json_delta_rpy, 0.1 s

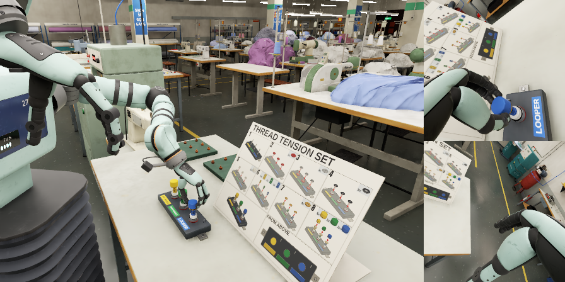R 467 -310 1225, 0 0 -100, 100 0 0, 81, tips 13 -10 103, 18 89 104, 3 90 105. L 504 89 882, 1 -1 -100, -97 24 -1, 24, tips 13 -21 103, 20 -58 104, 4 -58 105. Base. Camera 664 -575 1336, -14 92 -37, 99 15 -1

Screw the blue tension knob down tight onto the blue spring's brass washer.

{"left": {"position": {"x": 0.4, "y": 0.0, "z": 0.8}, "rotation": {"roll": 0.3, "pitch": 0.1, "yaw": 11.0}, "grip": 0.29}}
